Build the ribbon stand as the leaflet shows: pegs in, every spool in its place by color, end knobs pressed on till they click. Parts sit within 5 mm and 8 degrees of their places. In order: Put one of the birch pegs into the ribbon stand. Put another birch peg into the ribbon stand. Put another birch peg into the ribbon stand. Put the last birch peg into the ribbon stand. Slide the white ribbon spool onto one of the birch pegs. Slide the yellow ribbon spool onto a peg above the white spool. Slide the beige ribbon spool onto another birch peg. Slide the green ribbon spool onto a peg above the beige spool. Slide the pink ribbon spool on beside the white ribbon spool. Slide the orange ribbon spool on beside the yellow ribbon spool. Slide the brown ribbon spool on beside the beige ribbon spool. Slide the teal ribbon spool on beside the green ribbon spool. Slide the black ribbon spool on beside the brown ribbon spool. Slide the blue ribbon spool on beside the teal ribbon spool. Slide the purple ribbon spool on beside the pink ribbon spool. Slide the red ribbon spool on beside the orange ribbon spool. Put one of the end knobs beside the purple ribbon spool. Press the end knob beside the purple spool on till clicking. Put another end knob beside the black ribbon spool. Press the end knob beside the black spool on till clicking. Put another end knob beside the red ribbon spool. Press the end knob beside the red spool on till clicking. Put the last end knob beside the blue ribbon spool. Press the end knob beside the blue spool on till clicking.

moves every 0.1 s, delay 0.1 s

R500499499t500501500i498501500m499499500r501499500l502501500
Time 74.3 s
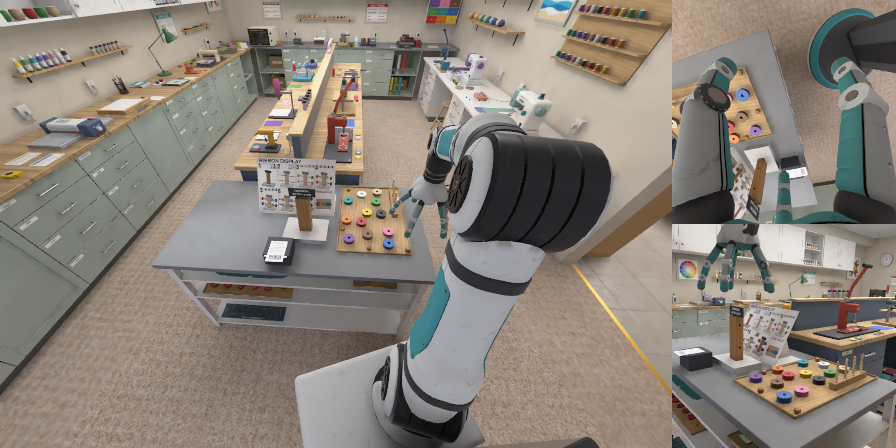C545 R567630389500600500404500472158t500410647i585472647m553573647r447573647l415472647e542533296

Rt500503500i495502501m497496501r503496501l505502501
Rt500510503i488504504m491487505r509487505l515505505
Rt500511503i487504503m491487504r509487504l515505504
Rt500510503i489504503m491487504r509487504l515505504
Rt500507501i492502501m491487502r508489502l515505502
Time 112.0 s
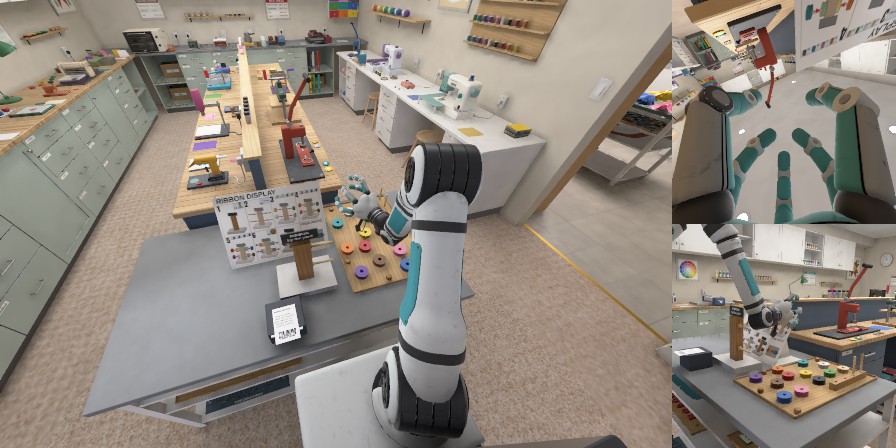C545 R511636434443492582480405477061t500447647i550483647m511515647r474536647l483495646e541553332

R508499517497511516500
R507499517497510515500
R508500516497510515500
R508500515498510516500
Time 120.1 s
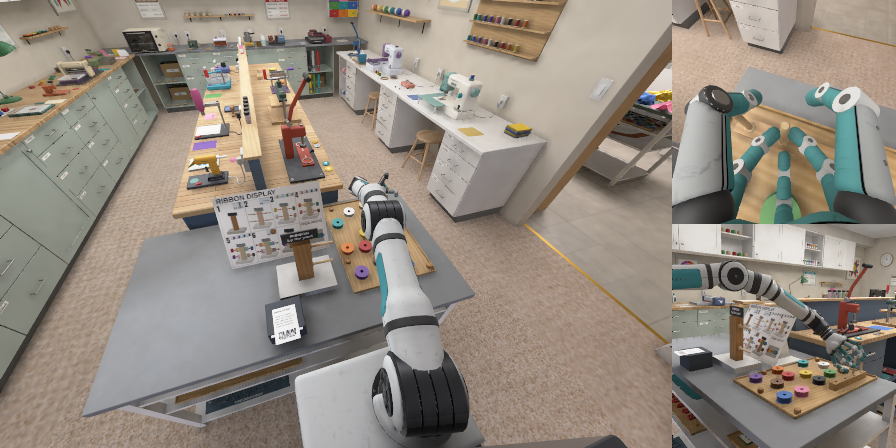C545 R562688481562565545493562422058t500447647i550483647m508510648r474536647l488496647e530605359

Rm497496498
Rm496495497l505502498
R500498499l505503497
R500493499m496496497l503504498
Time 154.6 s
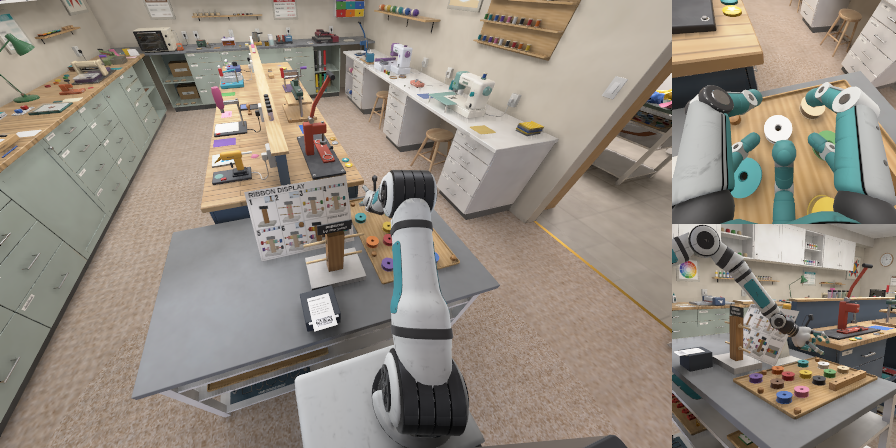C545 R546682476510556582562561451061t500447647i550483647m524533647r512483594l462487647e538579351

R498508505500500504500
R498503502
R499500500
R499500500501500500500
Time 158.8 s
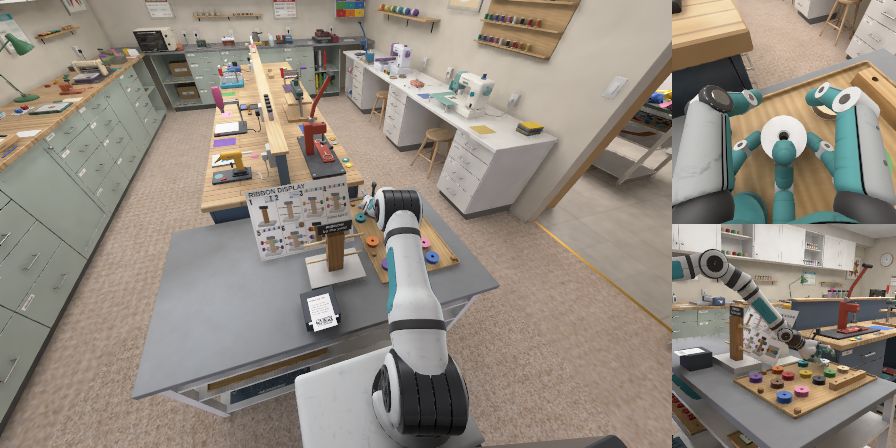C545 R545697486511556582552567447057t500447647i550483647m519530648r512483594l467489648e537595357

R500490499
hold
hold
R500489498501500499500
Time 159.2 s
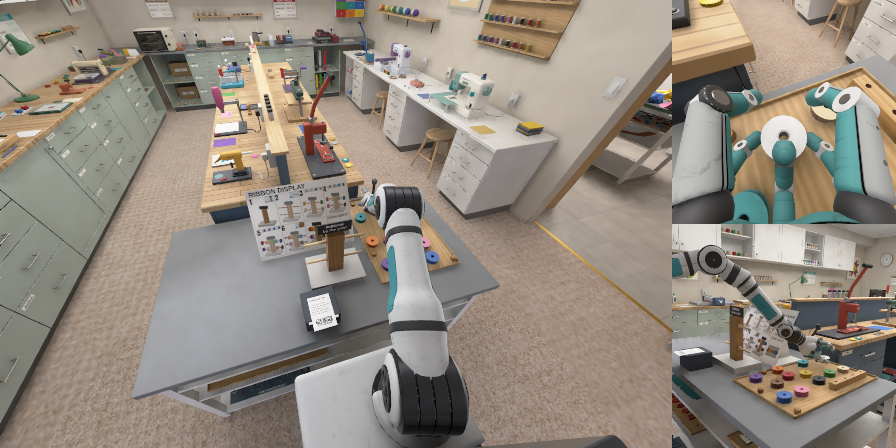C545 R545694486511556582552567447057t500447647i550483647m519530648r512483594l467489648e537592357

R500478496501500497500
R499467492501499494500
R497459489501498491500
R496453485501497488500
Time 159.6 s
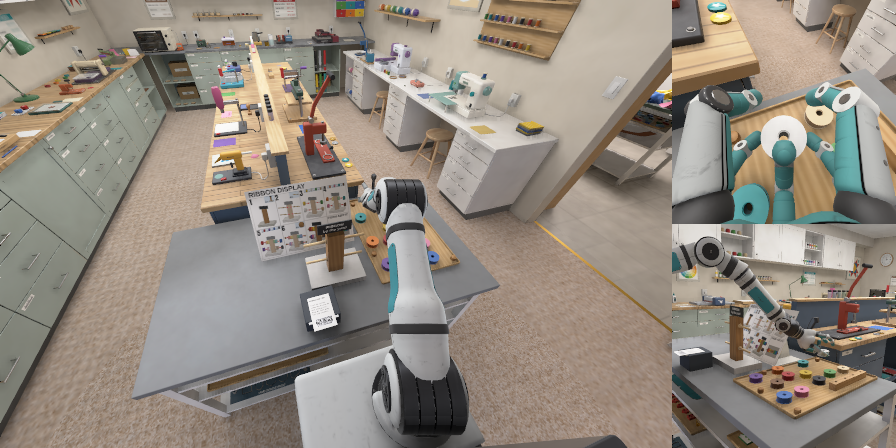C545 R545683484514554583557564449057t500447647i550483647m519530648r512483594l467489648e536585354

R496451483500496487500
R495450481499496487500
R493451480498495487500
R491452478498495486500
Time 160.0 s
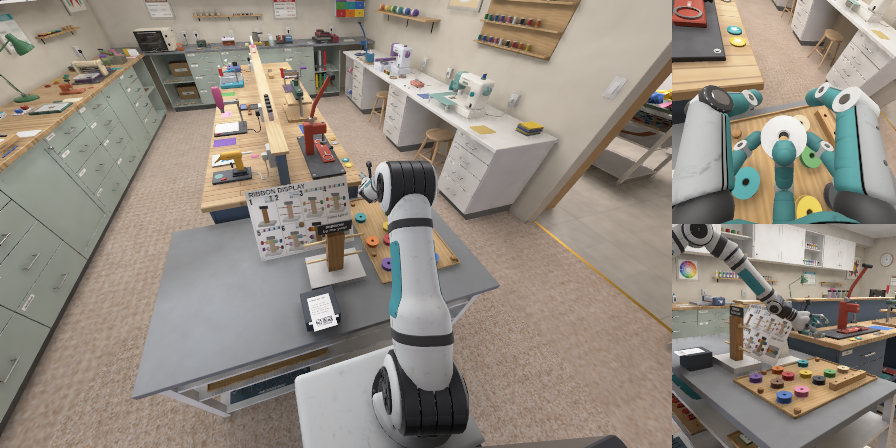C545 R542662476519551584571552453057t500447647i550483647m519530648r512483594l467489648e534568345

R489453477498495486500
R483456475498495486500
R476461474498494486500
R469468473498494486500
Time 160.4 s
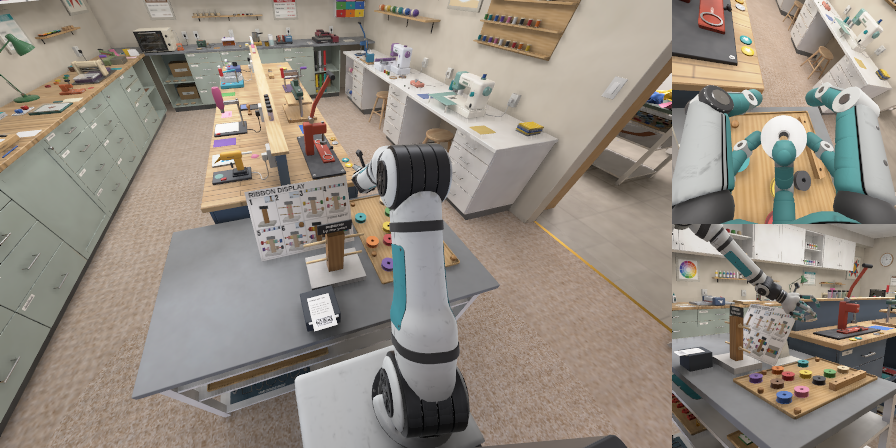C545 R536642466522549584584534458057t500447647i550483647m519530648r512483594l467489648e531554332

R464476472497494486500
R459486472496494486500
R456495473496494486500
R455502473496494487500
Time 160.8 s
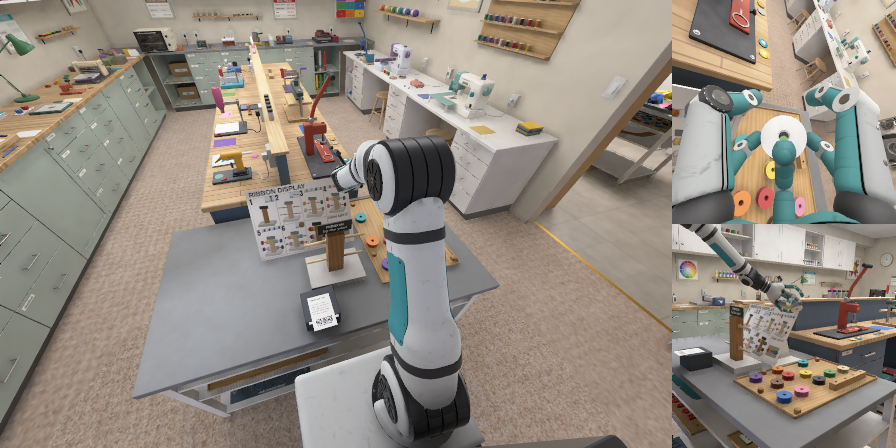C545 R519633455525548584593513465057t500447647i550483647m519530648r512483594l467489648e525545321

R456507473495494488500
R457510473495494488500
R457512473495494488500
R458514472495494489500
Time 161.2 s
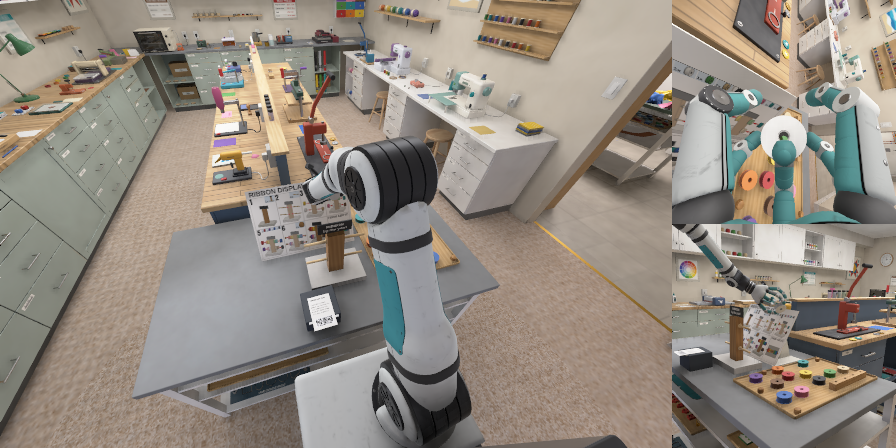C545 R499637443526549583596492474057t500447647i550483647m519530648r512483594l467489648e517544317

R459515471494494489500
R461516470494494489500
R463517469494494489500
R465518467494494489500
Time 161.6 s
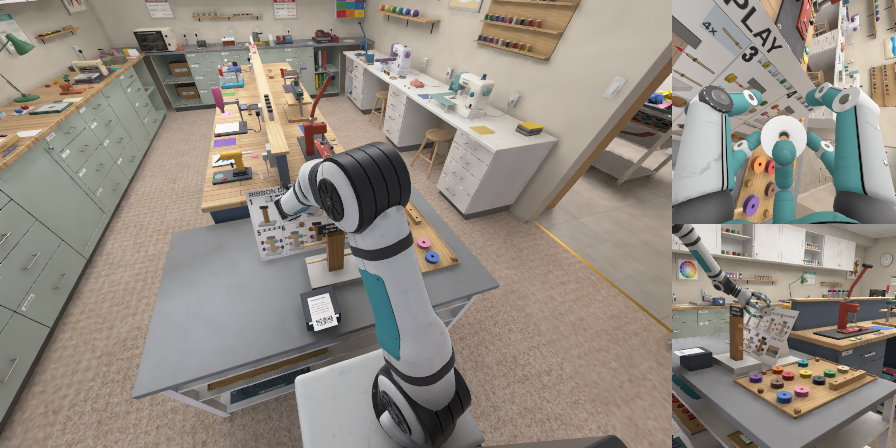C545 R481644430527552581595474484057t500447647i550483647m519530648r512483594l467489648e509546315

R467518465494495489500
R469519463494494488500
R471520462494494488500
R475521460494494489500
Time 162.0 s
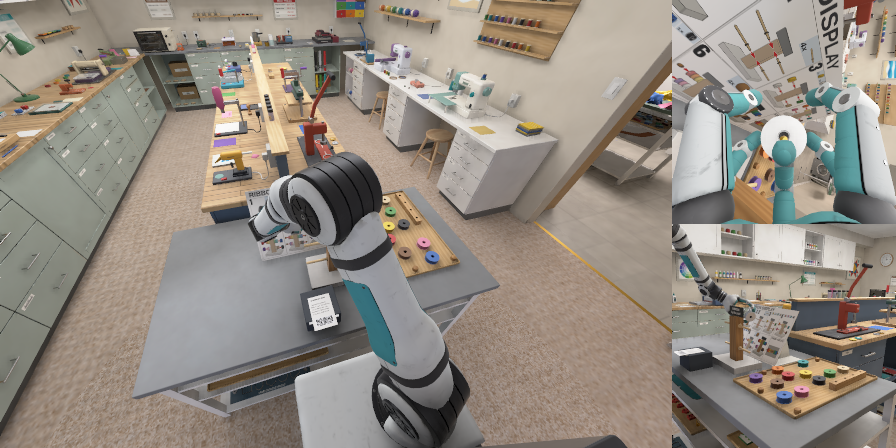C545 R467653415530554579590456496057t500447647i550483647m519530648r512483594l467489648e500548312

R478522458493494488500
R482521457493495488500
R487522455493495487500
R494522454493495487500
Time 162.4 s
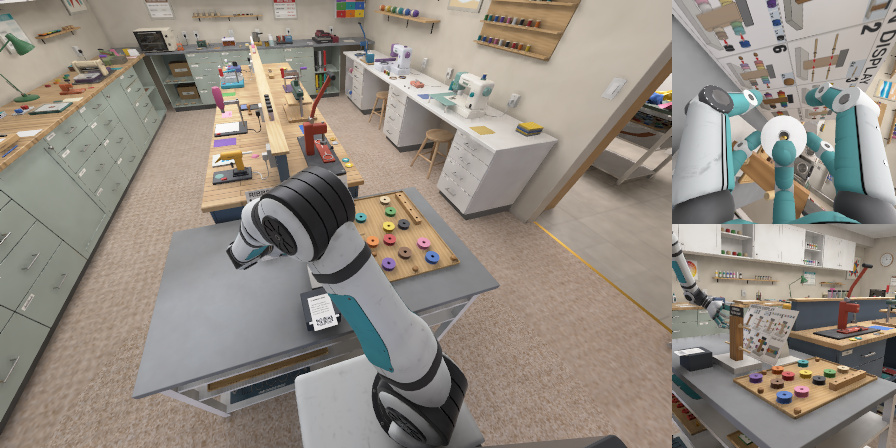C545 R457663396533555576580441508057t500447647i550483647m519530648r512483594l467489648e491551308

R500522454493495487500
R505519457493496487500
R508516461493497488500
R507512472495498492500
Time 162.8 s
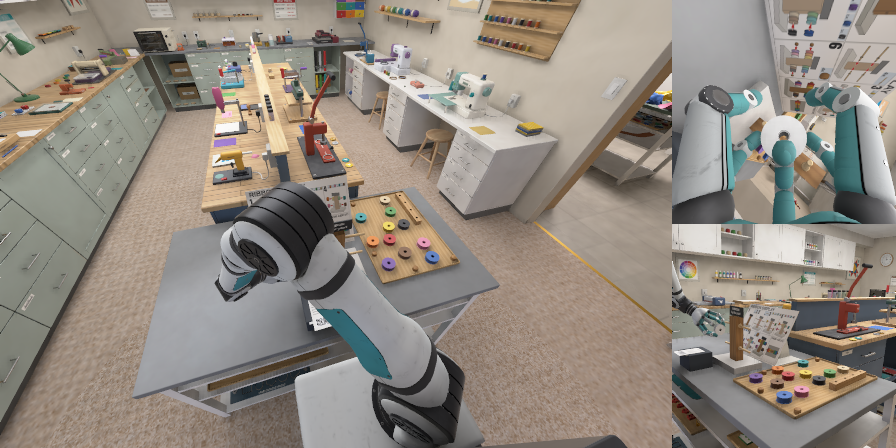C545 R457672377539556573565427521057t500447647i550483647m519530648r512483594l467489648e484553303

R506507482497499495500
R504504490498499497500
R502501495
R502500498
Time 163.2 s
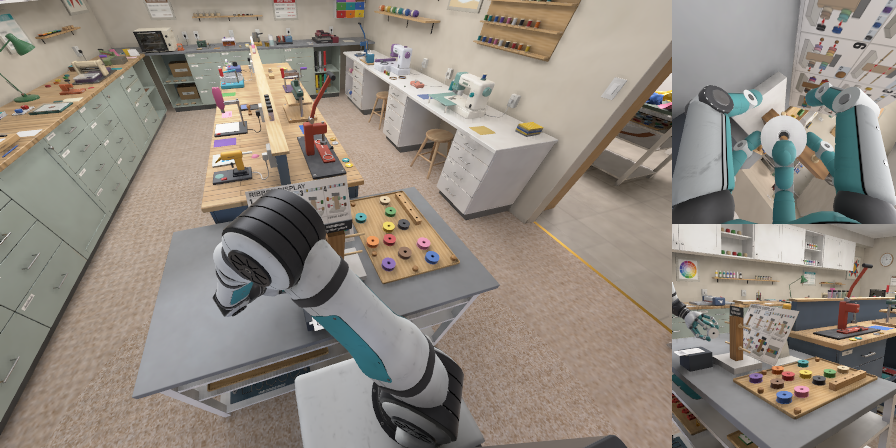C545 R459676370542556572559423525057t500447647i550483647m519530648r512483594l467489648e482554300

hold
R501499499
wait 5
R502499500
hold
hold
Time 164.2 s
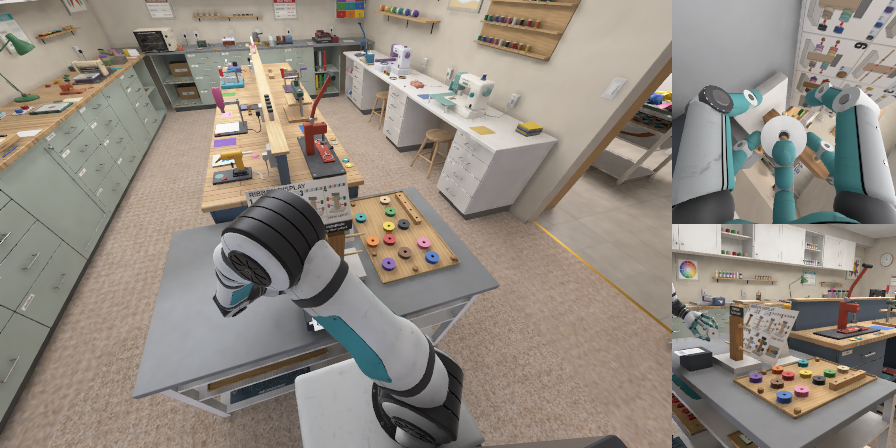C545 R459676369542556572559424525057t500447647i550483647m519530648r512483594l467489648e482554300

hold
R501506506499500499500
R501514515498500498500
R502520523497500498500
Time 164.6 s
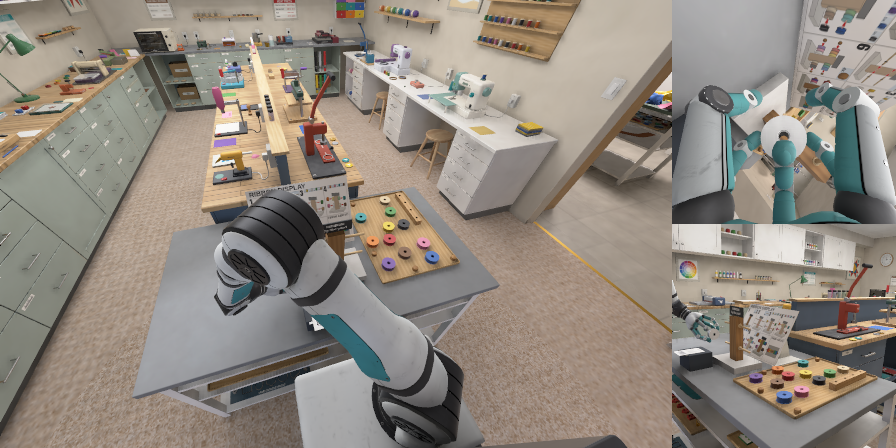C545 R459678372542556571559423526057t500447647i550483647m519530648r512483594l467489648e481555301

R504521526496500497500
R509516521497499498500
R513508513498499499500
R515501506
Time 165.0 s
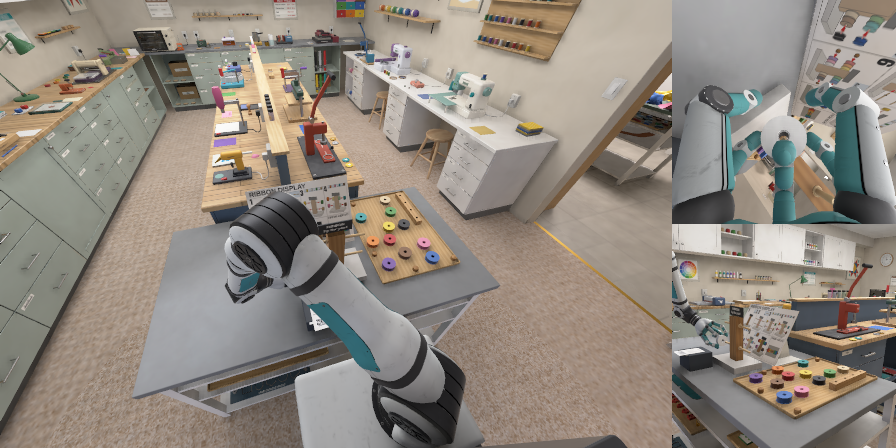C545 R462686381544558568556423530057t500447647i550483647m519530648r512483594l467489648e479562309

R513499503
R513499503
R515499503
R522498505
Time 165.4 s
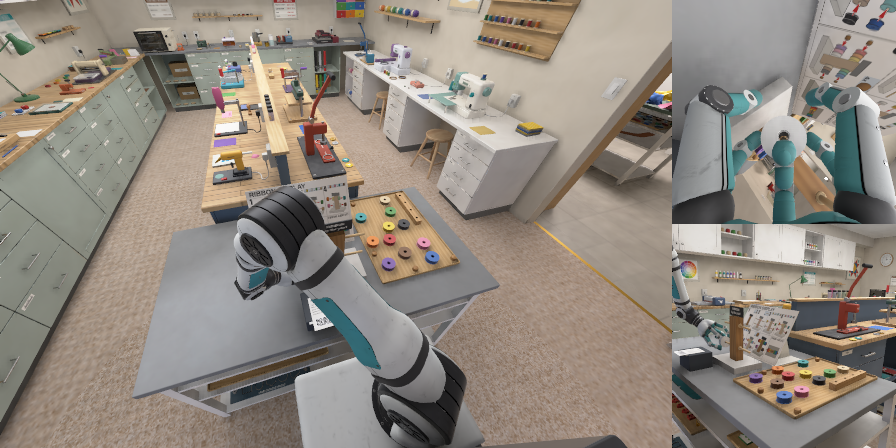C545 R467686383544558568555423531057t500447647i550483647m519530648r512483594l467489648e481561311

R529498507
R532499507
R531499506
R524498505
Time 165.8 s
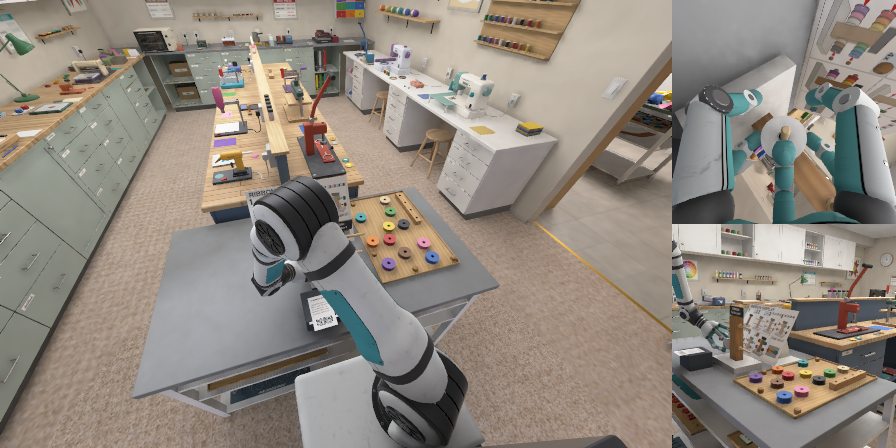C545 R479686386544559568555423531057t500447647i550483647m519530648r512483594l467489648e486559314

R516499503
R509499501
hold
hold
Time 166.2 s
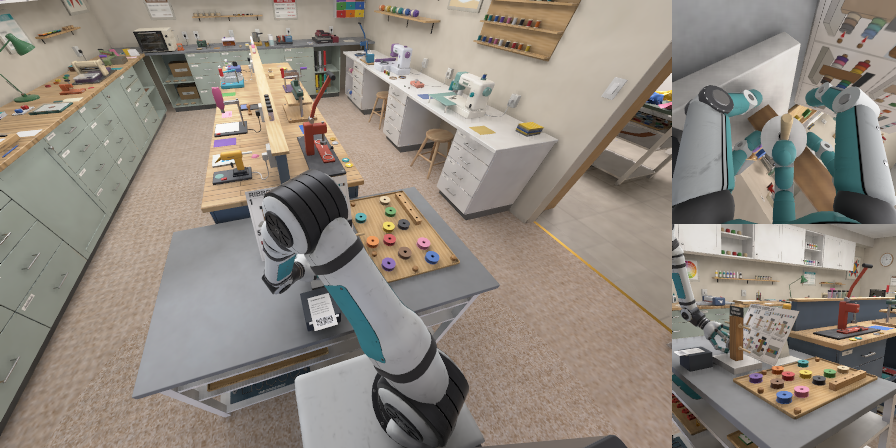C545 R485686388544559568556423531057t500447647i550483647m519529648r512483594l467489648e489557316

Rm502503500l496499500
Rl497499500
hold
Rm502503500l496499500
Rm502502499l497500499
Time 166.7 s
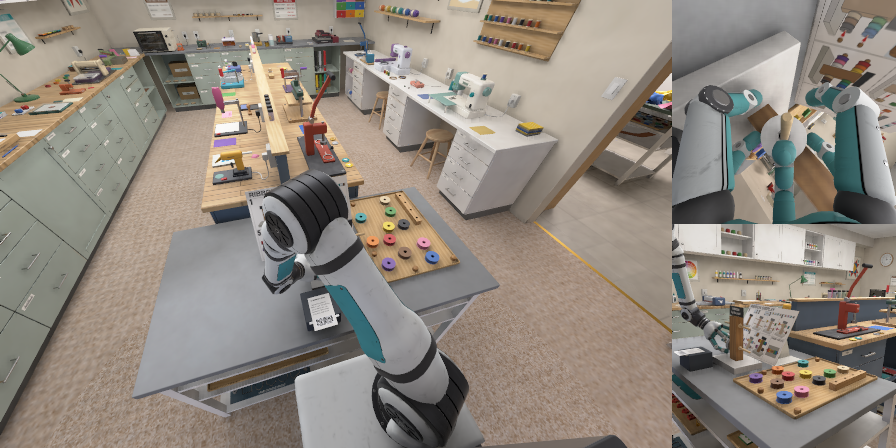C545 R485686388544558568555423531059t500447647i550483647m521532648r512483594l464488648e489557316

Rm502501499
hold
hold
hold
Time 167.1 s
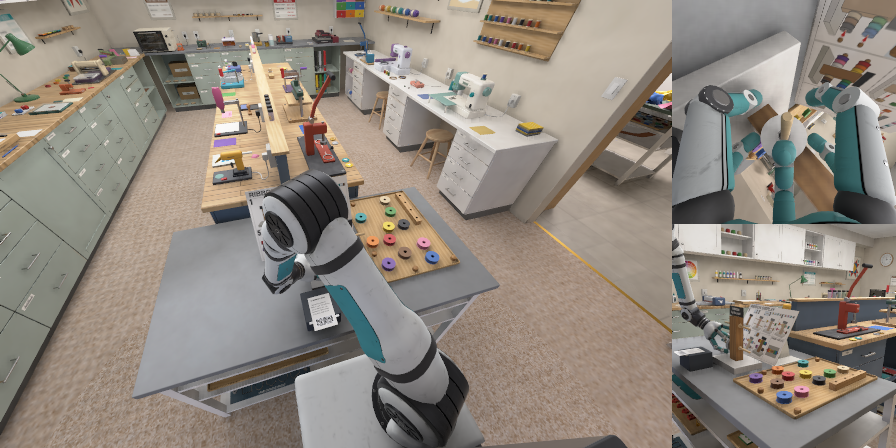C545 R485686388544558568555423531060t500447647i550483647m523533647r512483594l461487647e489557316

R493499497
R484499494
R478498493500501501500
R475498494500501503500
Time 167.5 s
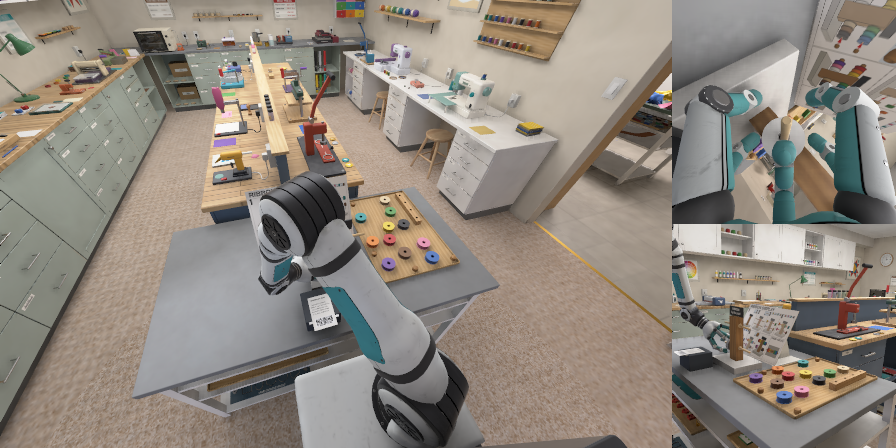C545 R481686386544558568555423530061t500447647i550483647m523533647r512483594l461487647e487558315

R469497496501503507500
R463494501502505511500
R463487510503508513500
R470481519504509515500
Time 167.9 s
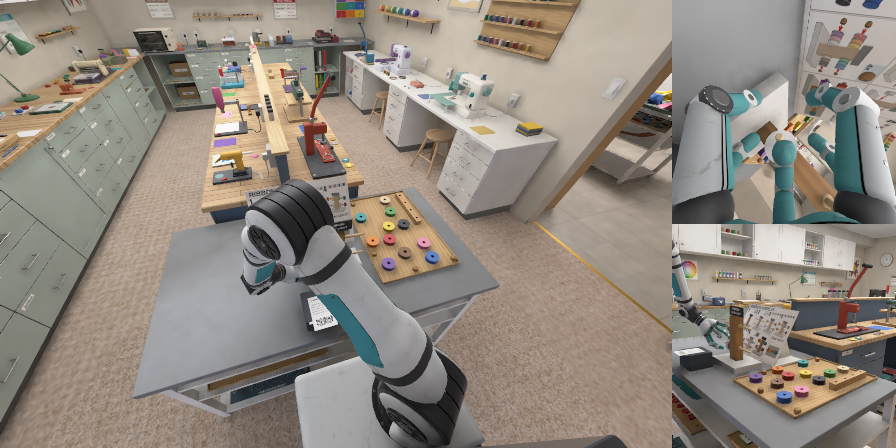C545 R470685385542561567562426527061t500447647i550483647m523533647r512483594l461487647e484559312

R481476527505510515500
R492472533505510515500
R503471536505510515500
R511471537506511514500
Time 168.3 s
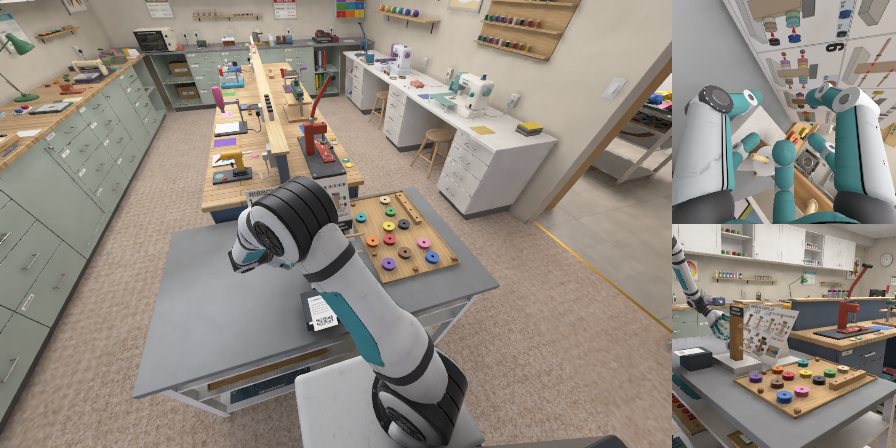C545 R458675397538566565581443511061t500447647i550483647m523533647r512483594l461487647e487557313

R520473537506511514500
R528476536506511514500
R535477534506511513500
R539480532506511513500
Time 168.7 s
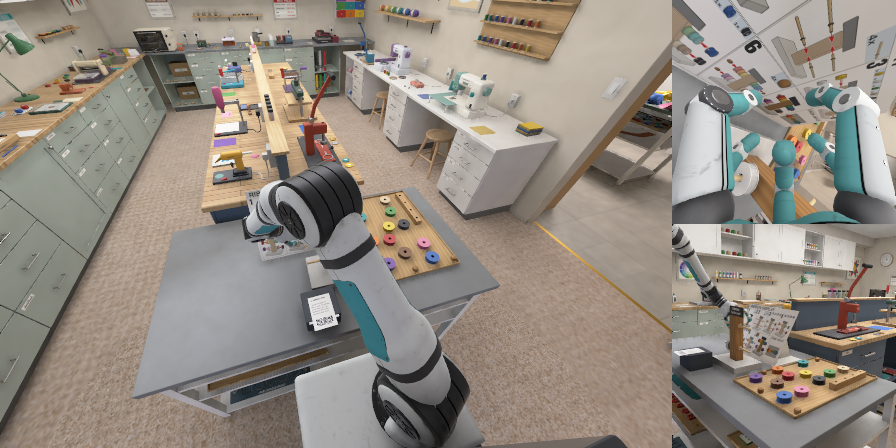C545 R466664413534568565592461492061t500447647i550483647m523533647r513483594l461487647e496553317

R543483529506511513500
R546485526506511513500
R547487522506511513500
R549490518506511513500
